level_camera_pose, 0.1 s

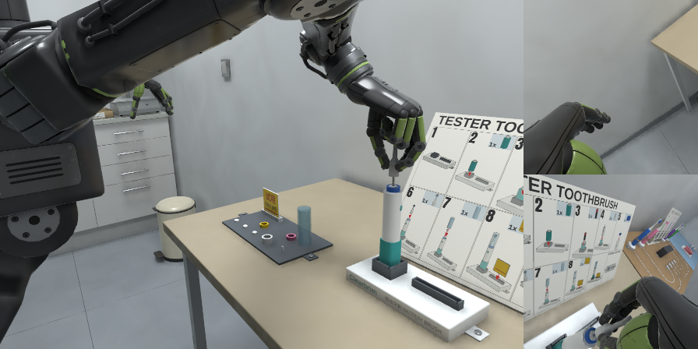R 203 158 582, 2 100 -5, 86 -4 -50, 7, tips 15 34 124, 23 56 125, 6 56 125, -10 43 56, -22 42 51. L -350 127 1188, 0 100 0, -85 0 -53, 96, tips 15 12 123, 21 -106 124, 4 -106 125, -13 -107 122, -28 -104 102. Base. Camera 379, -1 28 96, 100 5 0
R551540395502600495586496450007t500500500i500500500m500500500r500500500l500500500 L413532547500600500415500447096t500500500i500500500m500500500r500500500l500500500 B500500500

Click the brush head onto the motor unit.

R550541395502600496586496450000t501509497i499496499m500495498
